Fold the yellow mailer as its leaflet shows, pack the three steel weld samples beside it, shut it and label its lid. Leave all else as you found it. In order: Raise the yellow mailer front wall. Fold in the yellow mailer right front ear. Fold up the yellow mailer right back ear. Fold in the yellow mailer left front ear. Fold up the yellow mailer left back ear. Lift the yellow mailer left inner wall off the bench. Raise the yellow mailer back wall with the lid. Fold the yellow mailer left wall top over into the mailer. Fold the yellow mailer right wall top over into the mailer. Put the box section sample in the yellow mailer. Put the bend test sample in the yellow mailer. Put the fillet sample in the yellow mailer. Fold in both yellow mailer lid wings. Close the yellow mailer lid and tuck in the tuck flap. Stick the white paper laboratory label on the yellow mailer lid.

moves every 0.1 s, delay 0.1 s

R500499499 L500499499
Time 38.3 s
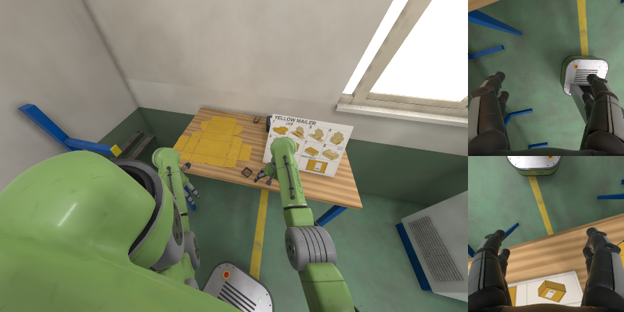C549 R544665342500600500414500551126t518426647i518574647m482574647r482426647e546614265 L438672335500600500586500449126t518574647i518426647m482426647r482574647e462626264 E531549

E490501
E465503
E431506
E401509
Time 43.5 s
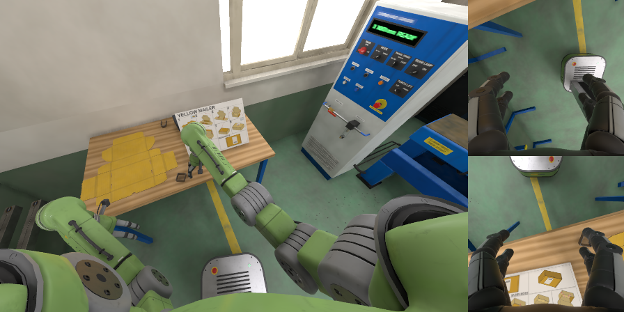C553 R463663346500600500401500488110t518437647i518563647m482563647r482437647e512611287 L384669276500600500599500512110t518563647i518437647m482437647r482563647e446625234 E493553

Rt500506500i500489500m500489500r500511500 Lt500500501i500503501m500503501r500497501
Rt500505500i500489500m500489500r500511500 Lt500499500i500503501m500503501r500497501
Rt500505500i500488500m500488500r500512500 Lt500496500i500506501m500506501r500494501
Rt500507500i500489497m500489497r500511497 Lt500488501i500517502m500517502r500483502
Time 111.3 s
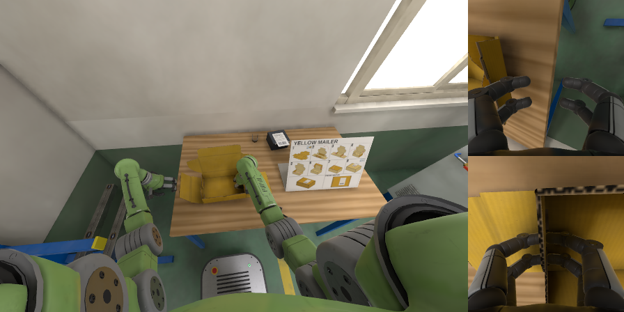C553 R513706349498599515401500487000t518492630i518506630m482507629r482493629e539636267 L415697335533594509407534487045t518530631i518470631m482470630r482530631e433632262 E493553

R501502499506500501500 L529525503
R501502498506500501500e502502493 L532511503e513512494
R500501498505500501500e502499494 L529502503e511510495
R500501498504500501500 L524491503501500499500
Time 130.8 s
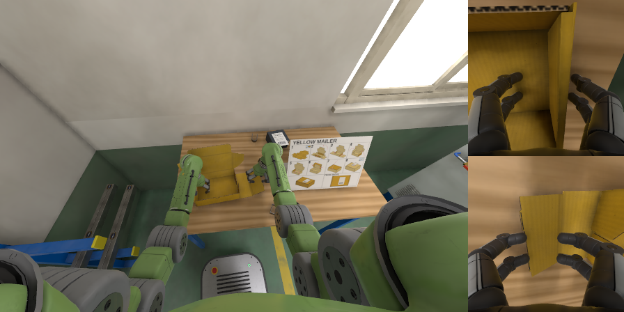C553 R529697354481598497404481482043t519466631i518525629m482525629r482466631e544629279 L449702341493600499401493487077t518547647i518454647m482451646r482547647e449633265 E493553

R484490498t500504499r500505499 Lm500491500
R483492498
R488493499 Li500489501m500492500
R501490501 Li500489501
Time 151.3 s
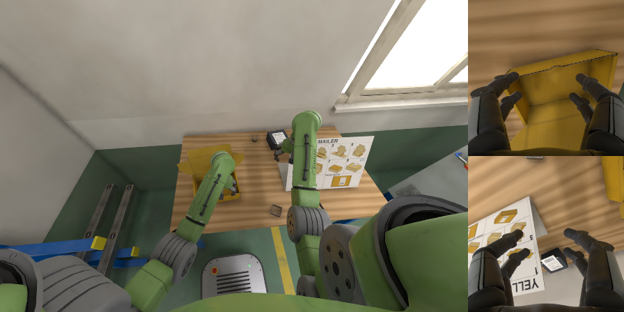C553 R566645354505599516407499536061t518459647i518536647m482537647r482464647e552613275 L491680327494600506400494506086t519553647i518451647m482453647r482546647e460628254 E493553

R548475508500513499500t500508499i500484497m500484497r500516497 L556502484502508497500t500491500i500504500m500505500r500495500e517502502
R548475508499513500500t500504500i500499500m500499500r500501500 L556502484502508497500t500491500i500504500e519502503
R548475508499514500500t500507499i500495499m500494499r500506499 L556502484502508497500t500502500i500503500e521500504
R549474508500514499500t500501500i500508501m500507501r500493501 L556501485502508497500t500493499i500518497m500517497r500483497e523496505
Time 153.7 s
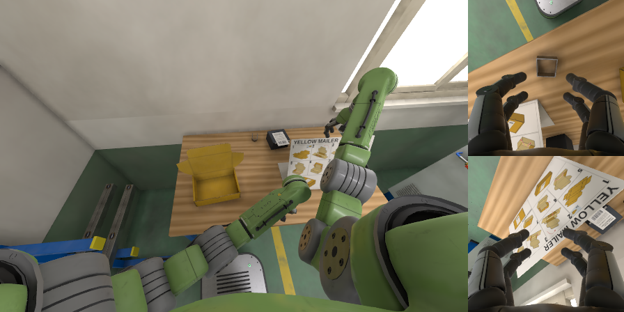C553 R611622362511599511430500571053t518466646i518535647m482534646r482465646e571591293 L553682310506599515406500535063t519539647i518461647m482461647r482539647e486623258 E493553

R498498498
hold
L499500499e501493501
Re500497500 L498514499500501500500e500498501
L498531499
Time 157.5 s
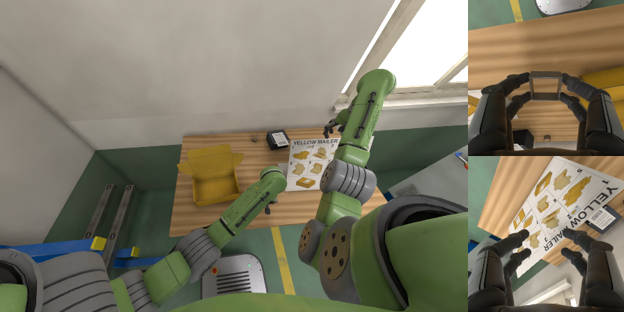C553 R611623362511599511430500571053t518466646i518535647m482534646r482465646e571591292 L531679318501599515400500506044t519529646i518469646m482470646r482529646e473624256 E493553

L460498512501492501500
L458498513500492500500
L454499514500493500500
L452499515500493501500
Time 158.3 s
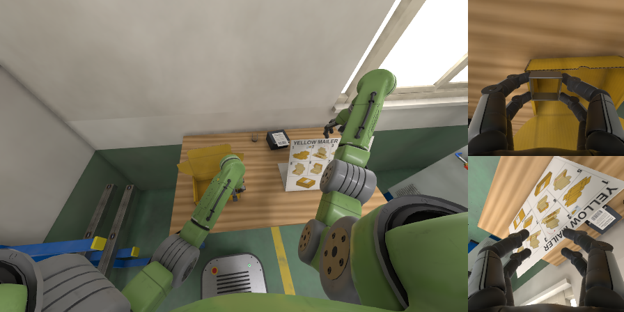C553 R611623362511599511430500571053t518466646i518535647m482534646r482465646e571591292 L491678331498599515401501484044t519529646i518469646m482470646r482529646e457626253 E493553

L484499504
hold
hold
hold
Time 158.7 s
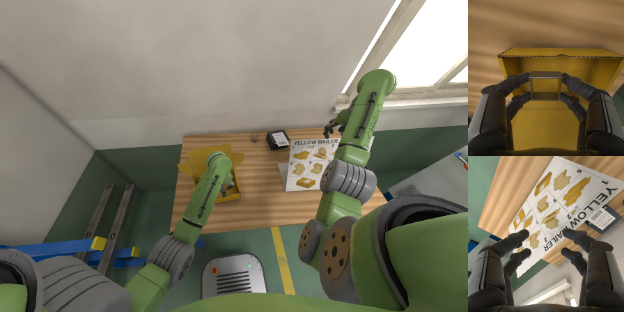C553 R611623362511599511430500571053t518466646i518535647m482534646r482465646e571591292 L484678334497599516402500481044t519529646i518469646m482470646r482529646e457627253 E493553

hold
hold
L499522499
L500543499
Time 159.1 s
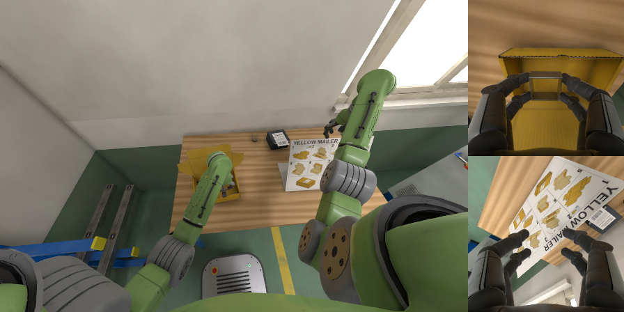C553 R611623362511599511430500571053t518466646i518535647m482534646r482465646e571591292 L484679334497599516402500481044t519529646i518469646m482470646r482529646e456628253 E493553

L500547499
L500538499
L500530499
L499523498t500483495i500526492m500526492r500474492
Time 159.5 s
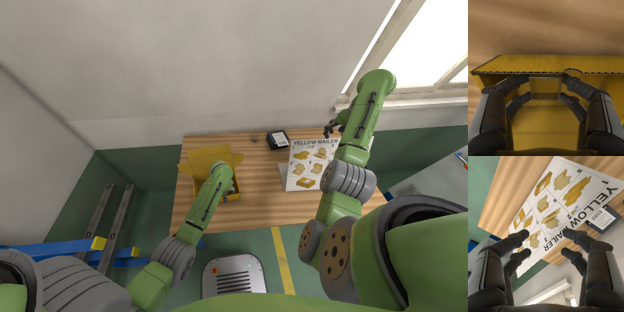C553 R611623362511599511430500571053t518466646i518535647m482534646r482465646e571591292 L484697334497599515402500481044t519529646i518469646m482470646r482529646e456632253 E493553

L499512499t500494498i500509498m500509498r500491498
Lt500501500i500499500m500499500r500501500
Lt500501500i500499500m500499500r500501500
Lt500501500i500499500m500499500r500501500
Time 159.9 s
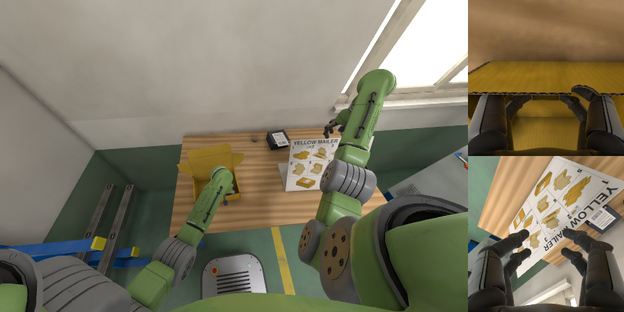C553 R611623362511599511430500571053t518466646i518535647m482534646r482465646e571591292 L484702334497599516402500481049t519532646i518467646m482467647r482532647e456633253 E493553

Lt500502500i500498500m500498500r500502500
Lt500506500i500495500m500495500r500506500
Lt500506500i500494500m500495500r500506500
Lt500504500i500497500r500504500
hold
L499497499
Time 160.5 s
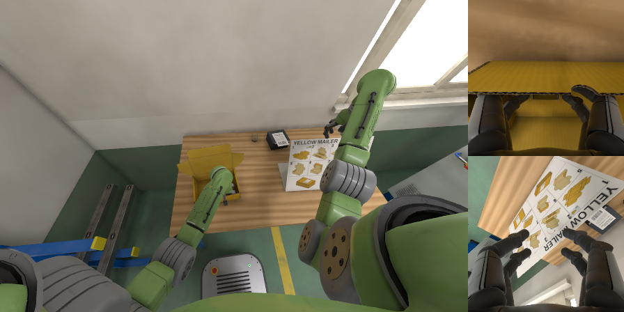C553 R611623362511599511430500571053t518466646i518535647m482534646r482465646e571591292 L484702334497599516402500481059t519537646i518462646m482463647r482537647e456633253 E493553

L500486499
L500473499
L499461499
L498454499498499500500t500498500i500503500m500503500r500497500
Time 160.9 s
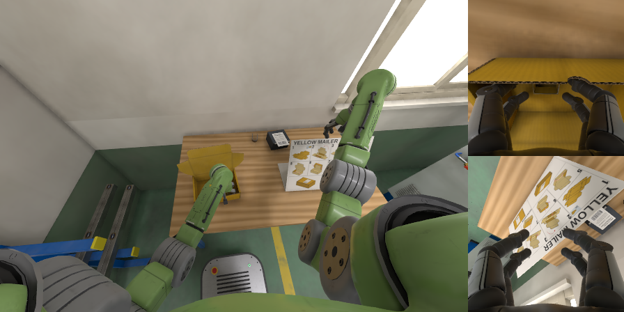C553 R611623362511599511430500571053t518466646i518535647m482534646r482465646e571591292 L484694334497599516402500481059t519537646i518462646m482462647r482537647e456631252 E493553

L495456498493499501500t500495500i500505500m500505500r500495500
L488462496486500502500
L473470492480501503500t500495500i500505500m500505500r500495500e502478529
L459476488476501503500t500498500
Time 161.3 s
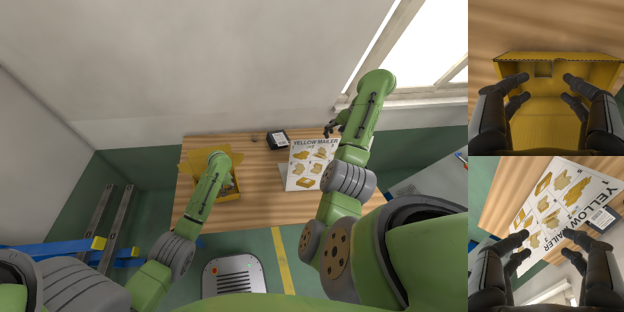C553 R611623362511599511430500571053t518466646i518535647m482534646r482465646e571591293 L481677332495600503402496481051t519533646i518466646m482466647r482533647e457623259 E493553

L451484486477500503500t500491498i500514497m500514497r500486497
L448489485481500502500t500499500i500502500m500502500r500498500
L448494484491500499500t500492499i500510498m500511498r500489498
L448496484501500496500t500503501i500495501m500495501r500505501
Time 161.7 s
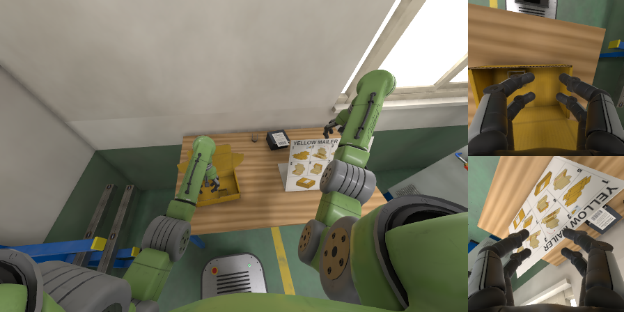C553 R611623362511599511430500571053t518466646i518535647m482534646r482465646e571592292 L461672326493597476402488484038t519528646i518474645m482474646r482525646e452615263 E493553

L448497484507500496500i500496501r500505501
L449497485508500496500
L450499485508500496500
L452502485508500496500
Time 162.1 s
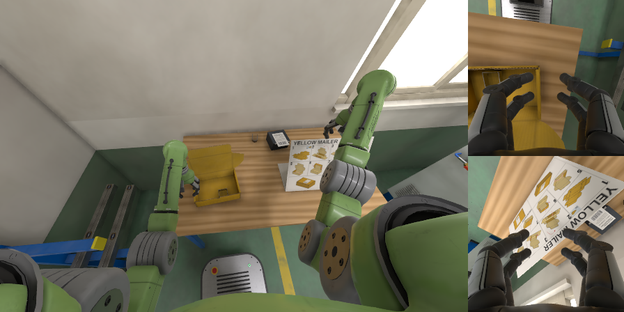C553 R611623362511599511430500571053t518466646i518535647m482534646r482465646e571592293 L440670321500599485402497483043t519530646i518471646m482471646r482529647e446620253 E493553

L458507480513503499500e498509463
L464511474517505503500
L477508478514504504500
L491503488
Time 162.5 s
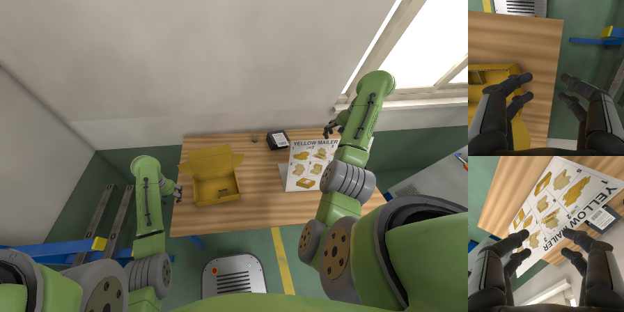C553 R611624362511599511430500571053t518466646i518535647m482534646r482465646e571592292 L424674312501600504401501487043t519530646i518471646m482470646r482530647e447626236 E493553

hold
hold
hold
L499500500
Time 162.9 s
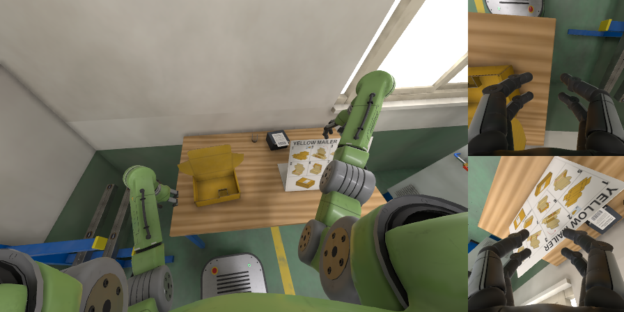C553 R611624362511599511430500571053t518466646i518535647m482534646r482465646e571592293 L423675312499600507401500488043t519530646i518471646m482470646r482530647e447626236 E493553

hold
hold
hold
hold
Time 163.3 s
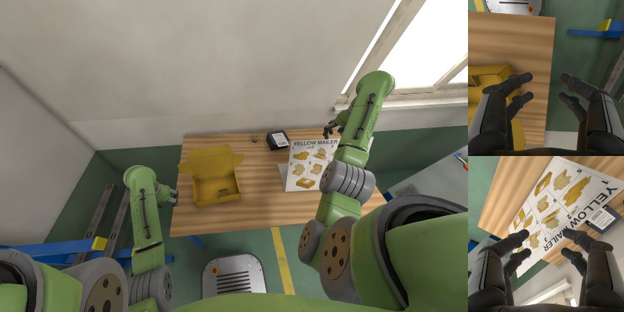C553 R611624362511599511430500571053t518466646i518535647m482534646r482465646e571592292 L423675312499600507401500488043t519530646i518471646m482470646r482530647e447626235 E493553

hold
hold
Le500510501
Le500514502
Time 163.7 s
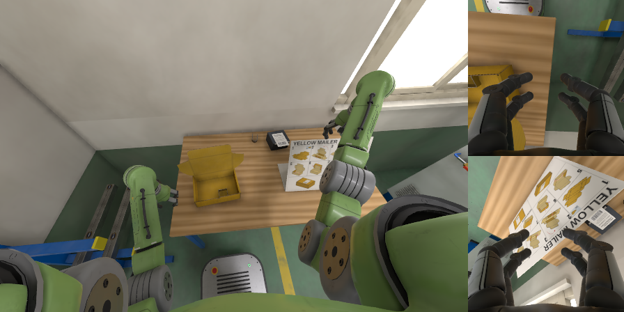C553 R611624362511599511430500571053t518466646i518535647m482534646r482465646e571592292 L423675312499600507401500488043t519530646i518471646m482470646r482530647e447626236 E493553

Le500513502
Le499507502
hold
hold
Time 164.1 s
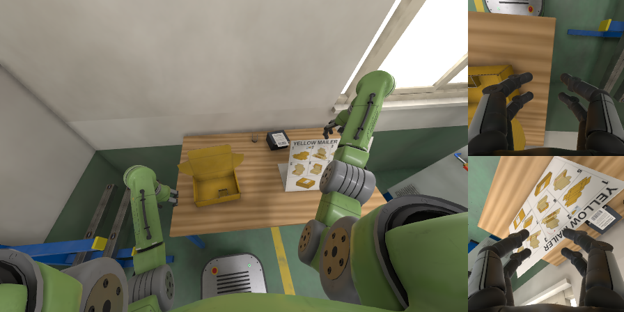C553 R611623362511599511430500571053t518466646i518535647m482534646r482465646e571592293 L423674312499600507401500488043t519530646i518471646m482470646r482530647e447629236 E493553

hold
hold
B500499504
B502496514
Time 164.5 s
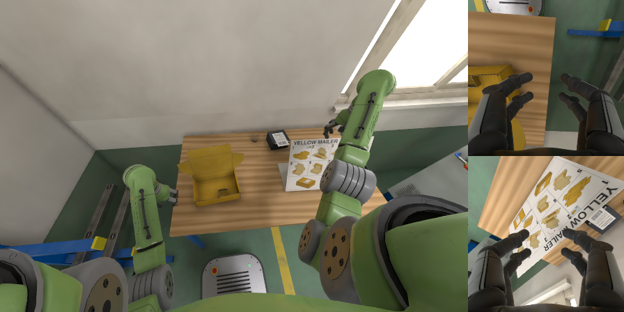C553 R611623362511599511430500571053t518466646i518535647m482534646r482465646e571592292 L423674312499600507401500488043t519530646i518471646m482470646r482530647e447629236 E493553

B504491526
B506487539
B507484550
B508481560
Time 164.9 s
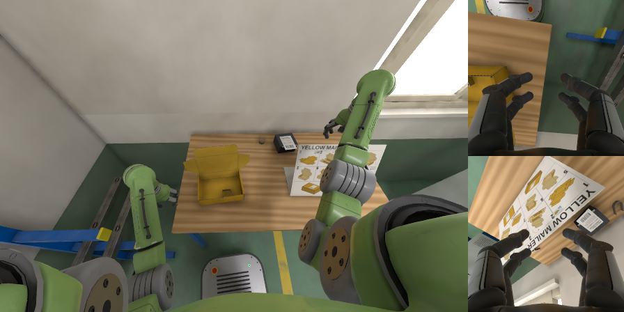C553 R611623363511599511430500571053t518466646i518535647m482534646r482465646e572592293 L423674312499600507401500488043t519530646i518471646m482470646r482530647e447629237 E493553

B510478568
B511476574
B512475578
B512475579
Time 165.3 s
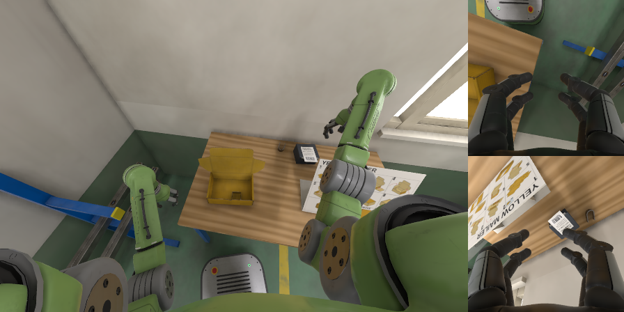C553 R611623362511599511430500571053t518466646i518535647m482534646r482465646e571592293 L423674312499600507401500488043t519530646i518471646m482470646r482530647e447629237 E493553

B512475579
B511476576
B510478571
B510480564
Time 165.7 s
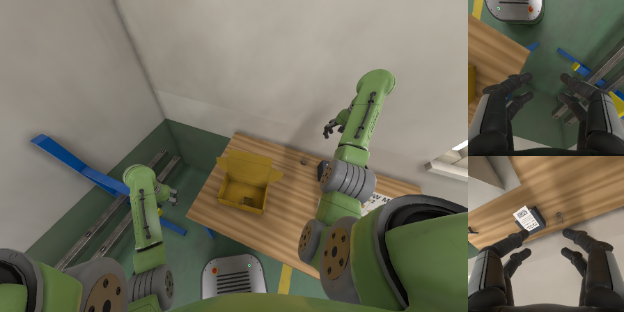C553 R611623362511599510430500571053t518466646i518535647m482534646r482465646e571592292 L422674312499600507401500488043t519530646i518471646m482470646r482530647e446629236 E493553

B508482556
B506485545
B504490533
B503494520
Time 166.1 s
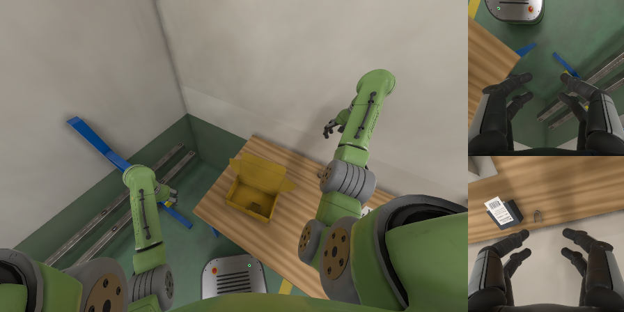C553 R611623362511599510430500571053t518466646i518535647m482534646r482465646e571592291 L422674312499600507401500488043t519530646i518471646m482470646r482530647e446629236 E493553

B501497509
hold
hold
hold
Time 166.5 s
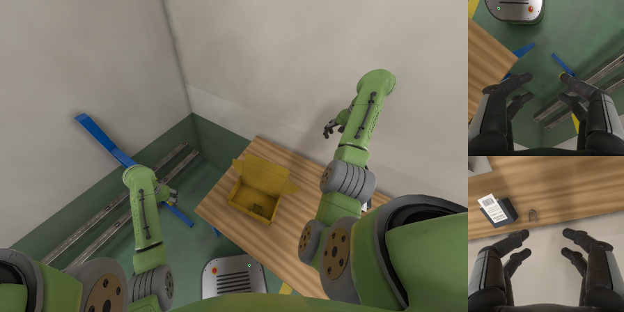C553 R611623362511599511430500571053t518466646i518535647m482534646r482465646e571592292 L423674312499600507401500488043t519530646i518471646m482470646r482530647e447629236 E493553

hold
hold
R508518499
R516536497500501500500
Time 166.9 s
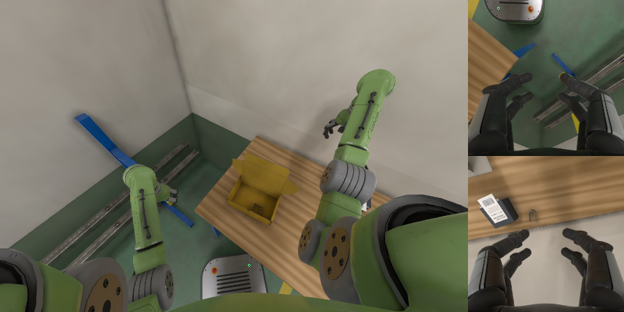C553 R612625362511599511430500571053t518466646i518535647m482534646r482465646e572593293 L423674312499600507401500488043t519530646i518471646m482470646r482530647e447629236 E493553

R520546496
R521545497
R521545497501501499500
R521545497501502499500
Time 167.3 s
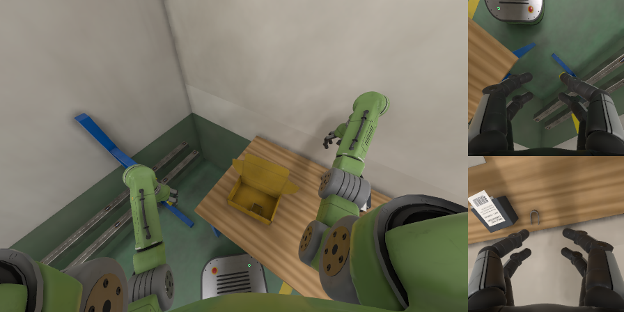C553 R621645362511599510431500572053t518466646i518535647m482534646r482465646e575604292 L423674312499600507401500488043t519530646i518471646m482470646r482530647e447629236 E493553

R520545497
R520545497501501499500
R520545497501501499500
R521545497501502499500
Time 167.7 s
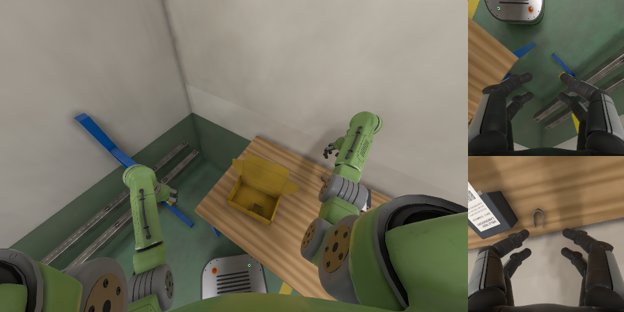C553 R629664361511599510432500574053t518466646i518535647m482534646r482465646e579611291 L423674312499600507401500488043t519530646i518471646m482470646r482530647e447629236 E493553

R521544497
R519541497501501499500
R512526497
R504509498
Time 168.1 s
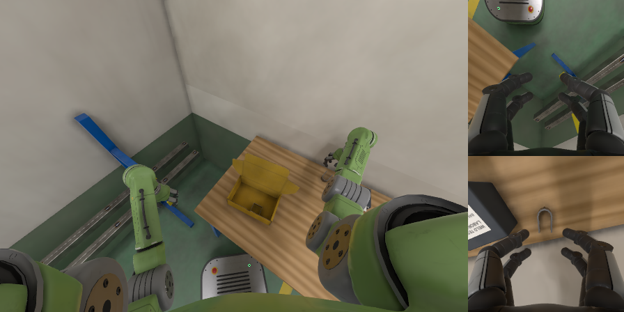C553 R637680360511599510434500575053t518466646i518535647m482534646r482465646e583613293 L422674312499600507401500488043t519530646i518471646m482470646r482530647e446629236 E493553

hold
hold
hold
hold
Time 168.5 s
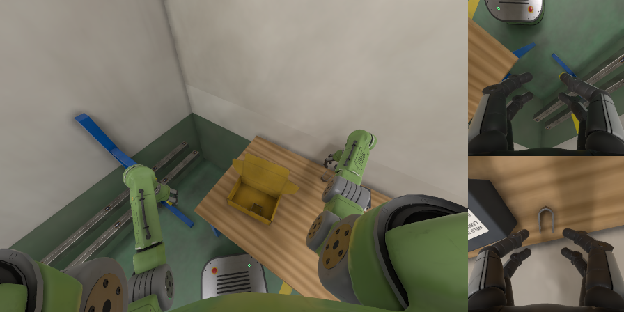C553 R637681360512599510434500575053t518466646i518535647m482534646r482465646e583614292 L423674312499600507401500488043t519530646i518471646m482470646r482530647e447629236 E493553

hold
hold
R499519499
R498538500500499500500
R498544499
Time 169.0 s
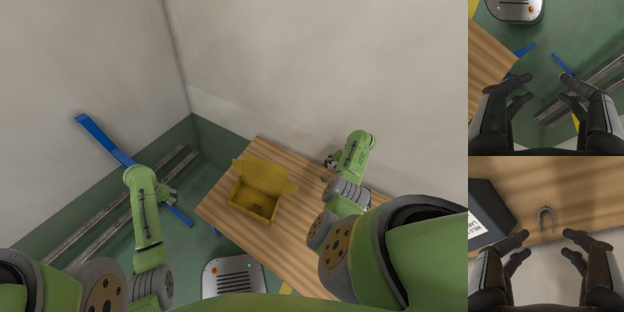C553 R637686360512599510434500575053t518466646i518535647m482534646r482465646e583615293 L423674312499600507401500488043t519530646i518471646m482470646r482530647e447629236 E493553

R499536500
R499529499
R499521499
R499511499
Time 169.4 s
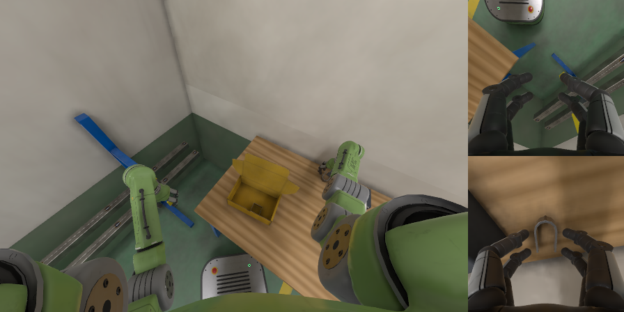C553 R637700360511599510433500574053t518466646i518535647m482534646r482465646e585615295 L423674312499600507401500488043t519530646i518471646m482470646r482530647e447629236 E493553

R499503499
hold
Rt500502500i500497500m500497500r500503500
Rt500508500i500492500m500492500r500508500
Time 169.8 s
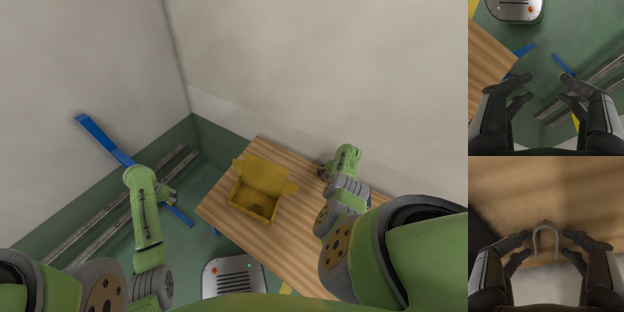C553 R637703361512599510433500574053t518466646i518535646m482534646r482465646e585615296 L423674312499600507401500488043t519530646i518471646m482470646r482530647e447629236 E493553

Rt500512500i500488500m500488500r500512500
Rt500502500i500496500m500496500r500504500
Rt500510498i500484496m500484496r500516496
Rt500519493i500471489m500471488r500529489
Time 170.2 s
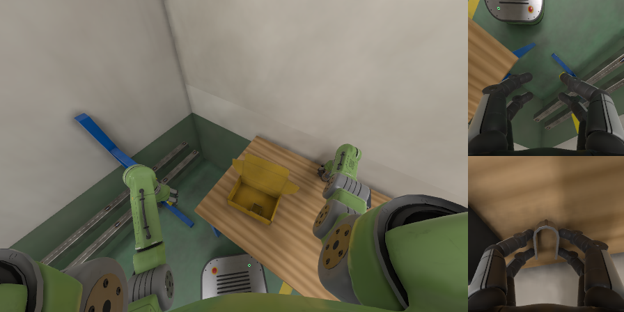C553 R637703361512599511433500574039t518473647i518528647m482527647r482473647e585615296 L423674312499600507401500488043t519530646i518471646m482470646r482530647e447629236 E493553

R499497499t500527488i500462482m500462481r500538481
R499487499t500525489i500464483m500464482r500537482
R500473500t500521492i500469487m500468487r500532486
R500458499t500516494i500475490m500474490r500525490
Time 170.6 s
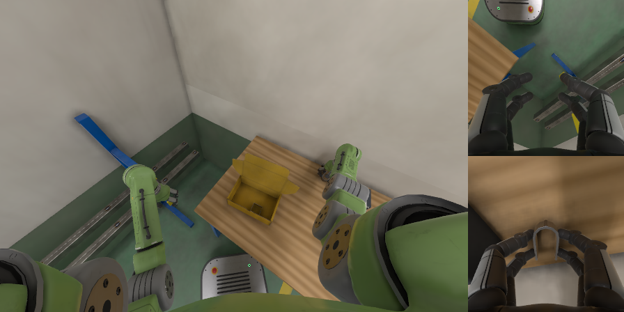C553 R636700360512599510433500574033t519476646i518525646m482525646r482475646e584616294 L422674312499600507401500488043t519530646i518471646m482470646r482530647e447629236 E493553

R499449498t500518493i500472488m500471488r500528488
R498444499500499500500t500520492i500469487m500468486r500532486
R496444499t500522491i500467485m500466485r500534485e498490499
R494445500e498490501
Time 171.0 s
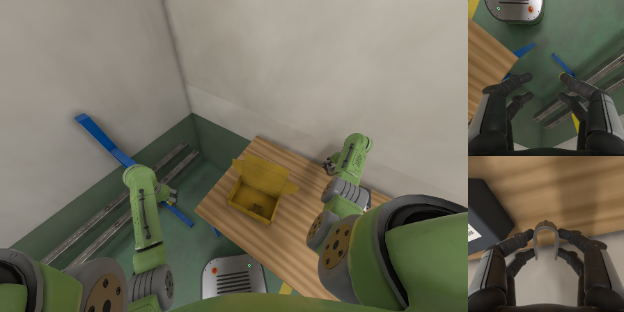C553 R636679361512599511432500574033t519476646i518525646m482525646r482475646e582613292 L423674312499600507401500488043t519530646i518471646m482470646r482530647e447629236 E493553

R490446500
R486447500499499501500
R482447500
R479448501
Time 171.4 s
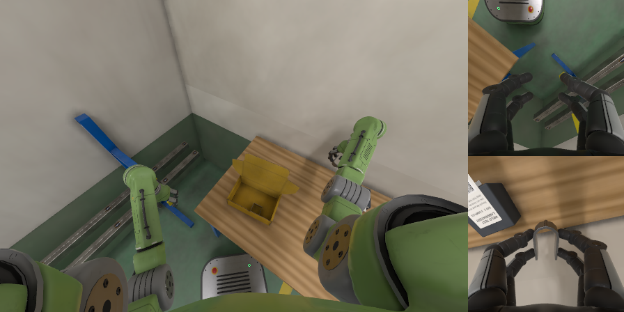C553 R632658361512599511432500573033t519476646i518525646m482525646r482475646e580608292 L423674312499600507401500488043t519530646i518471646m482470646r482530647e447629236 E493553

R475448501499499500500
R472450501
R469451501
R465452501500499501500
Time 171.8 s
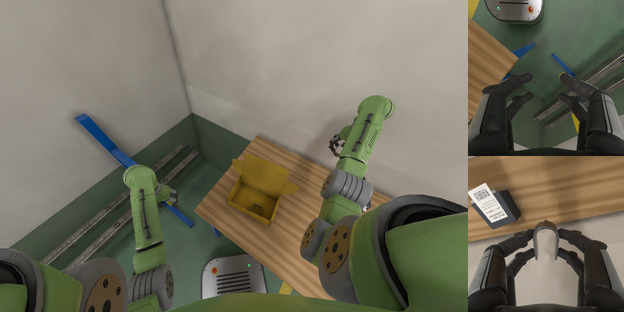C553 R623640361512599511431501572033t519476646i518525646m482525646r482475646e576602292 L423674312499600507401500488043t519530646i518471646m482470646r482530647e447629236 E493553

R466455501
R477471500499499501500
hold
R498498499
